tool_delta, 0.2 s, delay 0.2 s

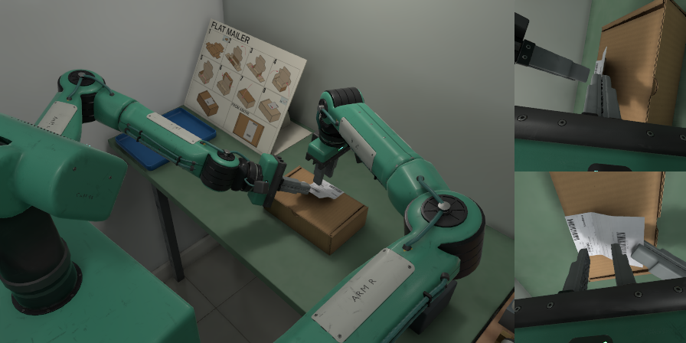R 139 699 802, -9 99 11, -73 1 -69, 29. L 90 712 774, 90 41 16, -34 88 -34, 0. Base. Camera 826, -2 65 76, 100 3 0

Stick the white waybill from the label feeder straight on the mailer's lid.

R500500501 L499525499500500500499 B500500500
